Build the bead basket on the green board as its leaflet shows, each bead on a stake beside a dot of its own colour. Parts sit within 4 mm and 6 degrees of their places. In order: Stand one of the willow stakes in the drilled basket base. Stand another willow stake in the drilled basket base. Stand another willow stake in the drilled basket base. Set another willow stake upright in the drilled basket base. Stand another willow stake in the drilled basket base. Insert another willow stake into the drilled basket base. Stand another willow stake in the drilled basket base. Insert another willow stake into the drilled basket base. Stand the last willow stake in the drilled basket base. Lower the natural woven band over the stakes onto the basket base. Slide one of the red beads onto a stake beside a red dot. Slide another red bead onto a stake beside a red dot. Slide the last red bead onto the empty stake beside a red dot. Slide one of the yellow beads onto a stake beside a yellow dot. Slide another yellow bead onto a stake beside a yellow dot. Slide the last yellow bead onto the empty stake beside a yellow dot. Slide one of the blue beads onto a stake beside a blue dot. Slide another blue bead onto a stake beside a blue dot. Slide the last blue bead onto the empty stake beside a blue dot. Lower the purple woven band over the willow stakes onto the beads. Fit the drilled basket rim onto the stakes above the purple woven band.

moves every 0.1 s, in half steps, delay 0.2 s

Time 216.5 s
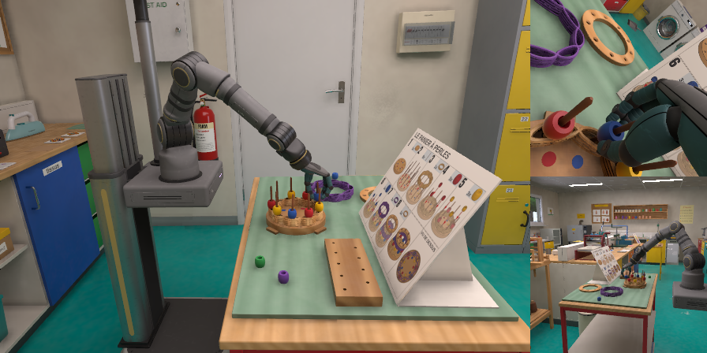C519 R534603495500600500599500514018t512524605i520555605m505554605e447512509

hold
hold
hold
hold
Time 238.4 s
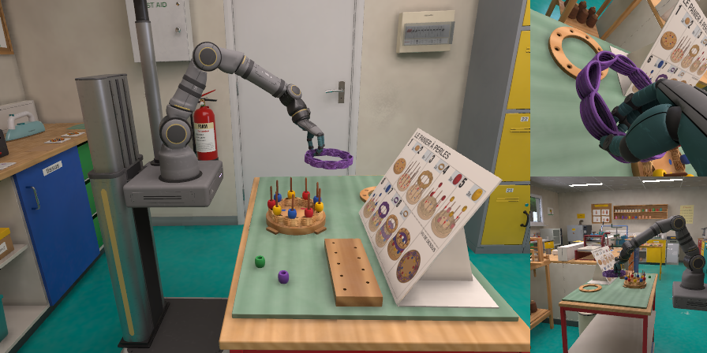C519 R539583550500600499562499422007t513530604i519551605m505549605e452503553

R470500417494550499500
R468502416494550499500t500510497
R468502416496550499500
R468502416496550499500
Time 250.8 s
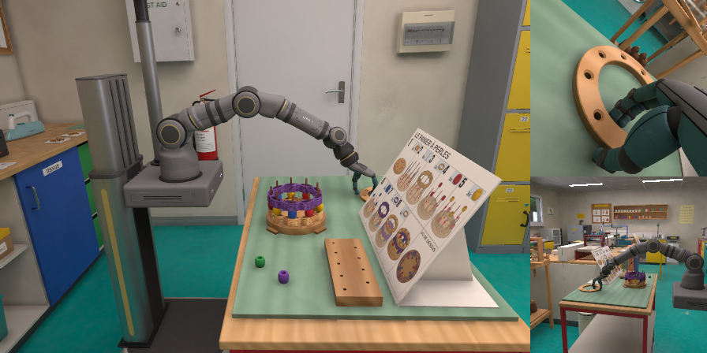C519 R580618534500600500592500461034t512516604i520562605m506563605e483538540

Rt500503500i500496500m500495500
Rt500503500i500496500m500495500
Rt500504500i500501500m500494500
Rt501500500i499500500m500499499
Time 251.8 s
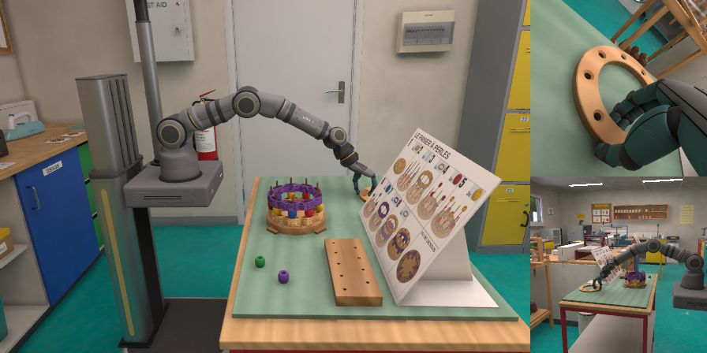C519 R580618534500600500592500461023t513521604i520557605m505556605e483538540

R500416498
R498390498
R498372498e474450487
R482368497500506498500e465436491
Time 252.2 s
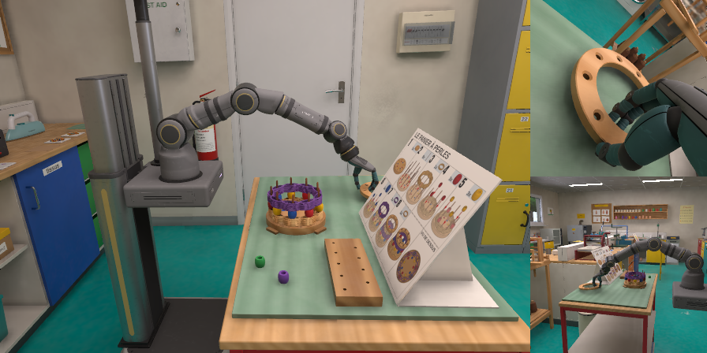C519 R580611534499600500592501461023t513521604i520557605m506557605e482535539

R461372490498516498500e452422497
R428398484498526500500e435408510
R401432476498538500500e423404518
R379466470498544500500
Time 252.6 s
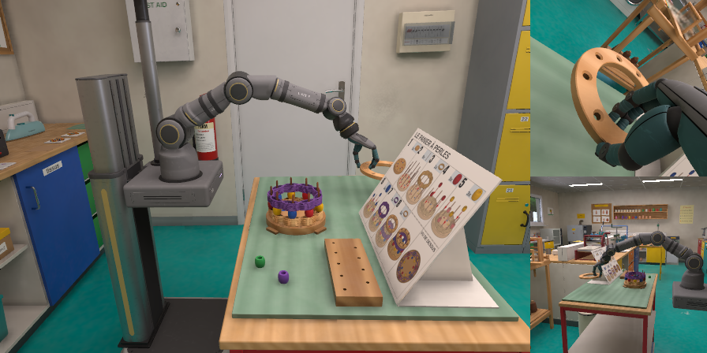C519 R578591534500600500591500459023t513521604i520557605m506557605e476525538

R370488466498548500500
R368496468498550500500
R372500467500550500500
R380502466500552500500
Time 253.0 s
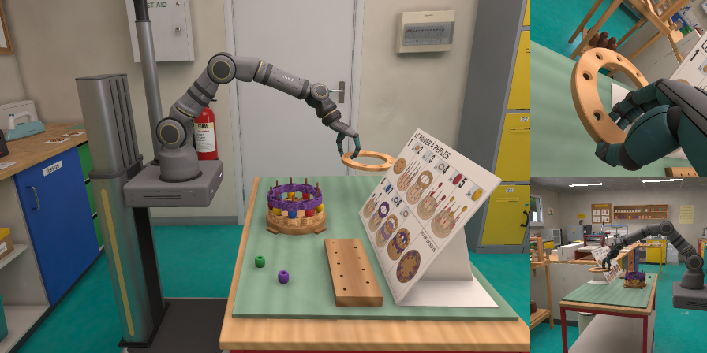C519 R561582530501600499580498440023t513521604i520557605m506557605e463510541

R388502466498550502500
R403502467498550502500
R415502467498550502500
R428502463498550500500
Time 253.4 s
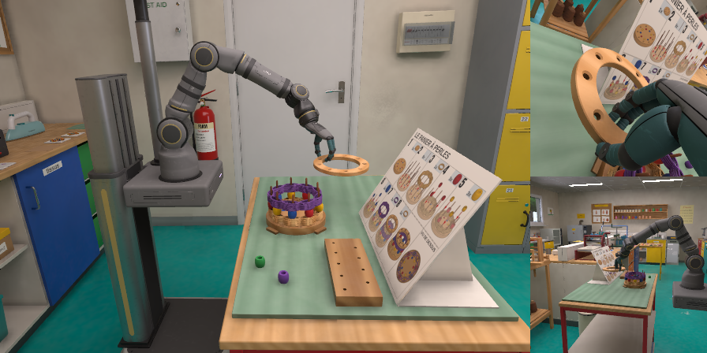C519 R541582525501600499560498420023t513521604i520557605m506557605e452502544

R440502464498550500500
R454502463498550502500
R467500463498550502500
R479500463498550502500
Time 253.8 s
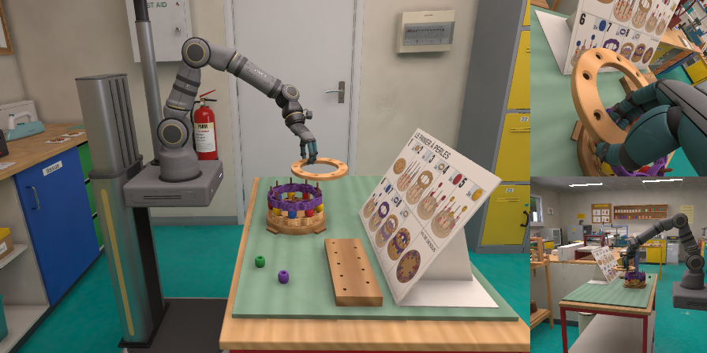C519 R528583520501600497537497407023t513521604i520557605m506557605e446500545

R485500462498550500500
R489500463498550500500
R491500464498550500500
R492500466498544500500
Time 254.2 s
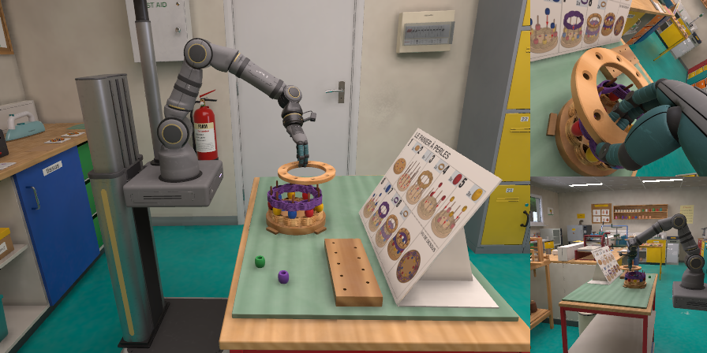C519 R524583514500600496509496401023t513521604i520557605m506557605e449501545

R494500470498536500500
R496500479498526500500
hold
hold
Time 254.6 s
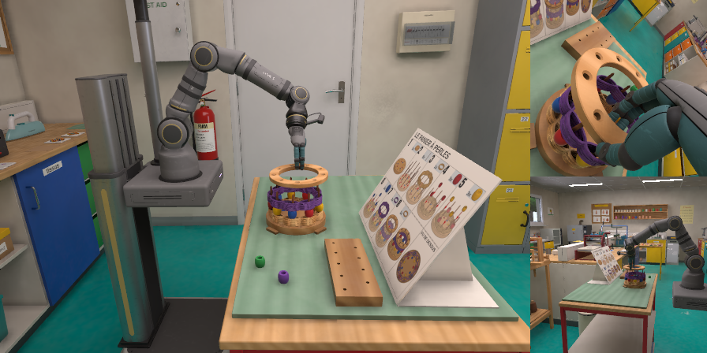C519 R522583508499600496484496401023t513521604i520557605m506557605e454503544

hold
hold
R498512500498500502500t500511498
R498524502495500503500
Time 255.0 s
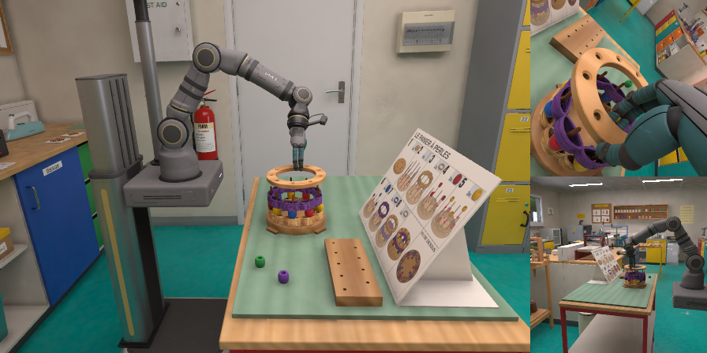C519 R522583507499600495477495403023t513521604i520557605m506557605e455504544

R498532502495500505500
R500530502
R500522500
R500514500
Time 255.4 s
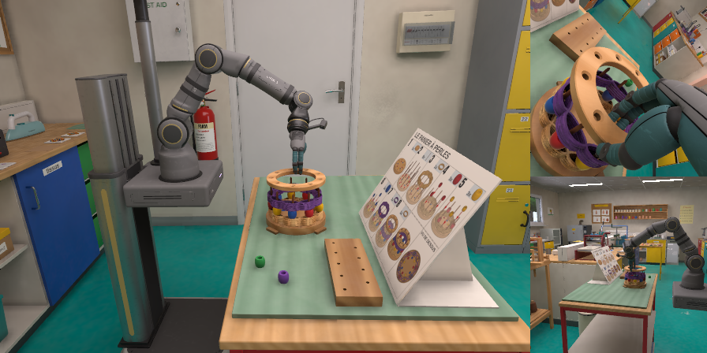C519 R521586507497600493477493403023t512521604i520557605m506557605e456505544

R500510498
R500508500
hold
R500504502
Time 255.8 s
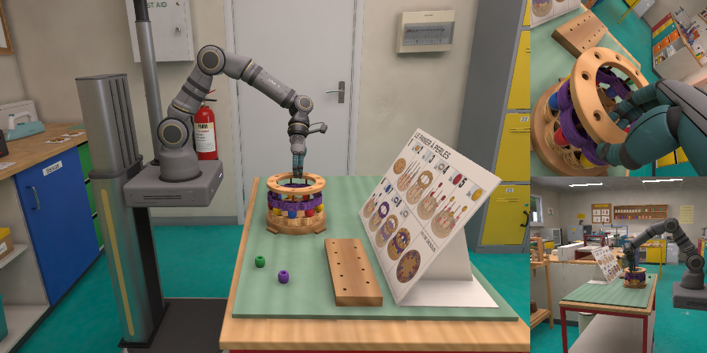C519 R522589507497600493478493403023t512521604i520557605m506557605e458506545

R498502502
hold
R496500497
R497500493
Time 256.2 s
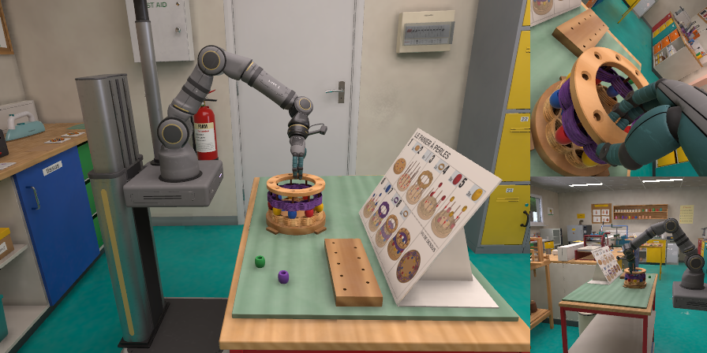C519 R521590508497600493478493403023t512521604i520557605m506557605e458506545

R500500492500502500500
R504500493
R505500497
R506500499
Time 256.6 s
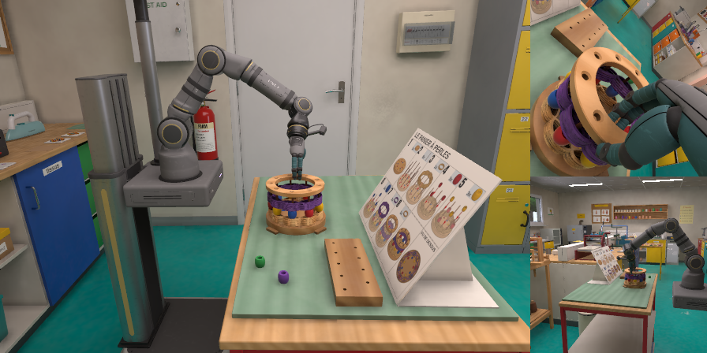C519 R521590507497600493477493403023t512521604i520557605m506557605e458506545

R506500503
R503500505
R501500506
R497500504
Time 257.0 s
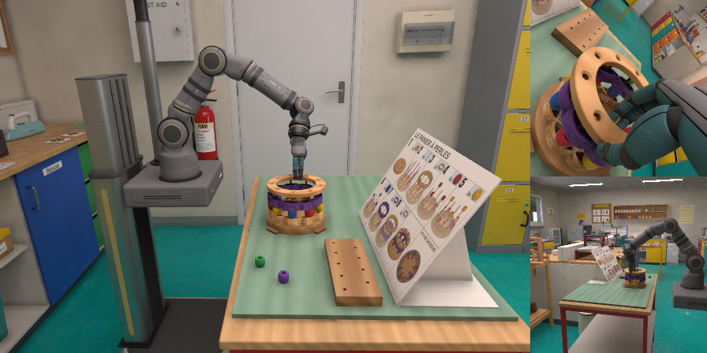C519 R522590507497600493477493403023t512521604i520557605m506557605e459507545

R496500501
R494502499
R496502497
R501502496
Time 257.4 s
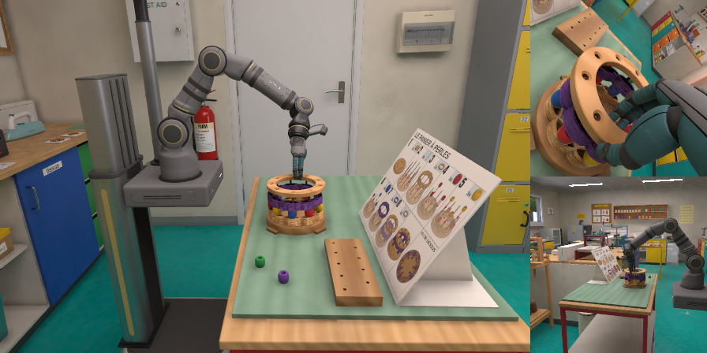C519 R522591508497600493477493403023t512521604i520557605m506557605e459507545

hold
R503500496t502511497i499493498m500494498
hold
R500500498
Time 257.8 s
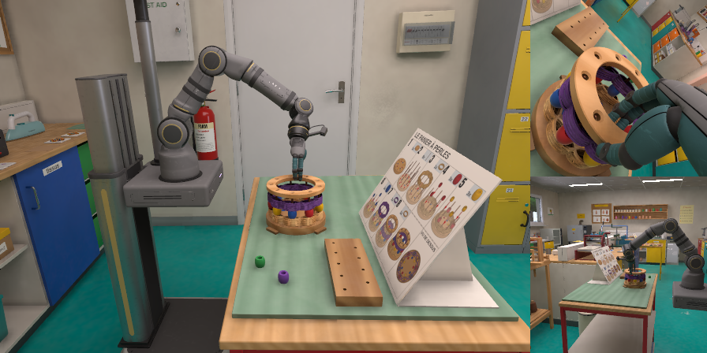C519 R521591507497600493477493403023t512521604i520557605m506557605e459507545

hold
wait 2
R500506500500504502500
R500514500500506502500
R500518500
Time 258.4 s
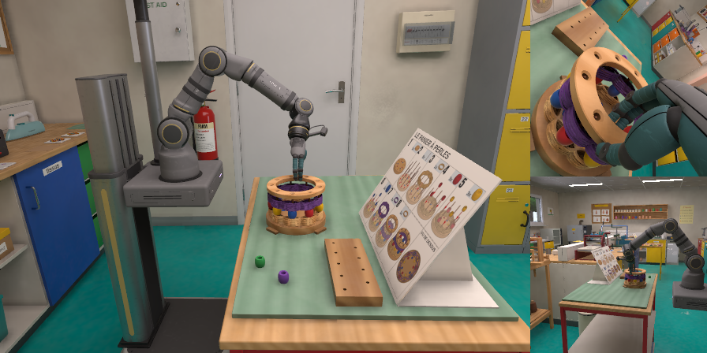C519 R522591507497600493477493403023t513522604i520556605m506557605e459507545

R500518498
hold
R500506498
hold
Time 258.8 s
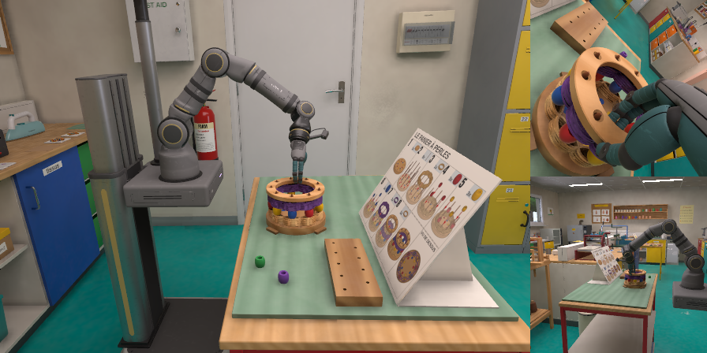C519 R522594507496600493474492404023t513522604i520556605m506557605e461508545

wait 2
Rt501508499i499495499m499495499
Rt500503500i500498500m500498500
Rt500499500i500501500m500501500
Rt500499500i500501500
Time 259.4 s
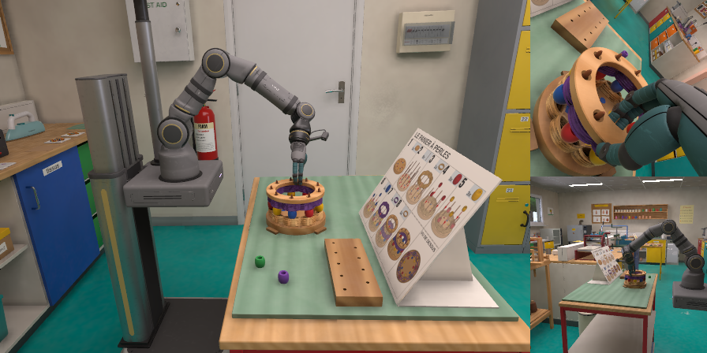C519 R522594507496600493474492404023t513521604i520556605m506557605e461508545

Rt500498500i500502500m500502500
Rt500498500i500503500m500503500
R500500500t500494500i500506500m500507500
Ri500507500
Ri500505500
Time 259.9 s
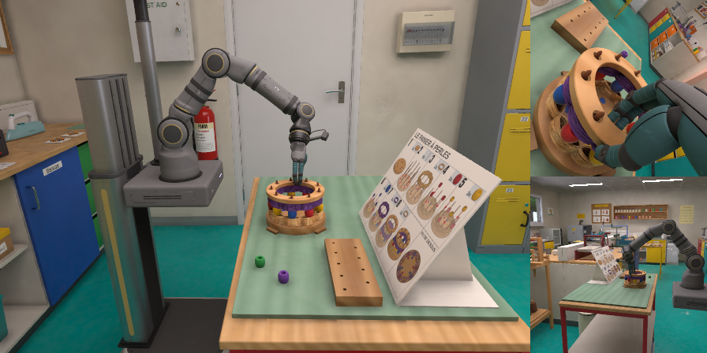C519 R522594507496600493474492404028t512519605i520559606m506559606e461508545

Rm499502500
hold
hold
R500496498
R500478498
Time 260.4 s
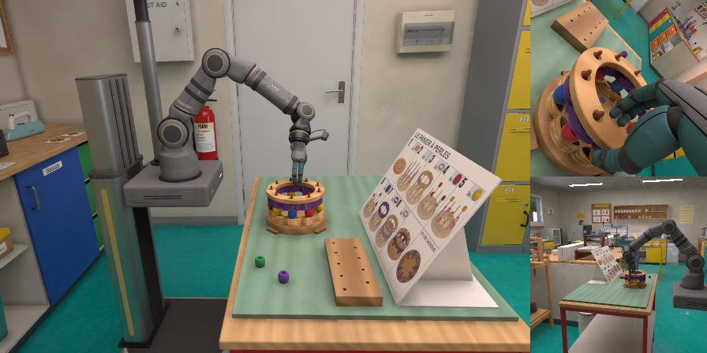C519 R522594507496600493474492404040t512514605i520565606m505565606e461508545

R500452500
R497420504
R494400511
R479400533
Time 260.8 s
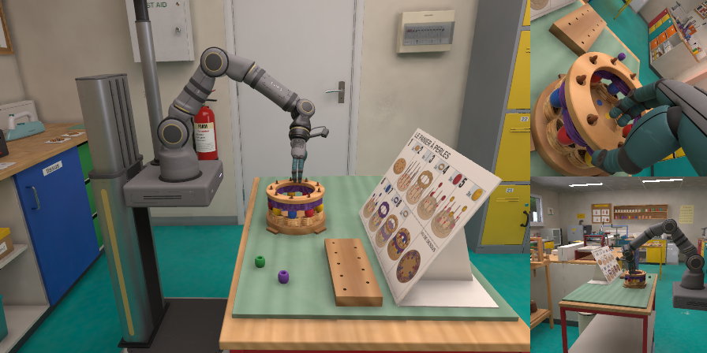C519 R522590507496600493474492404040t512513605i520566606m505566606e460508545

R464414558
R451442582
R443470593
R449490584
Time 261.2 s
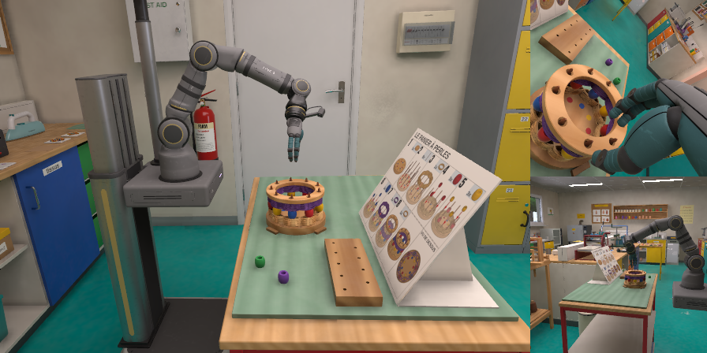C519 R518575513496600493474492404040t512513605i520566606m505566606e452503546

R458498569
R473500542
hold
hold
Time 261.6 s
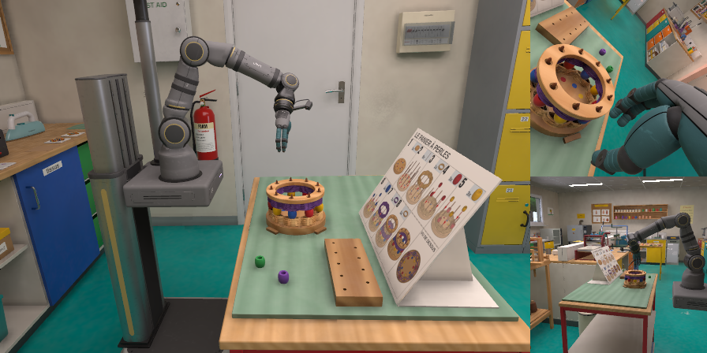C519 R510573526496600493474492404040t512513605i520566606m505566606e444499548

hold
hold
hold
hold
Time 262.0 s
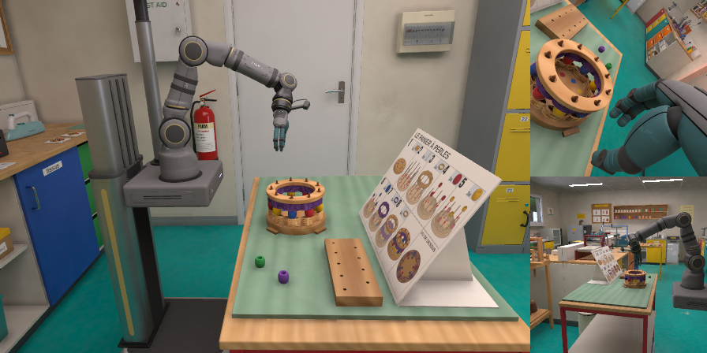C519 R509573528496600493474492404040t512513605i520566606m505566606e443499548

hold
hold
hold
hold
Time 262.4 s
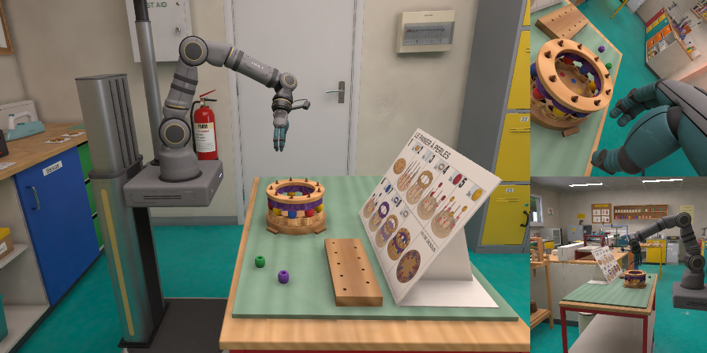C519 R509573528496600493474492404040t512513605i520566606m505566606e443499548

hold
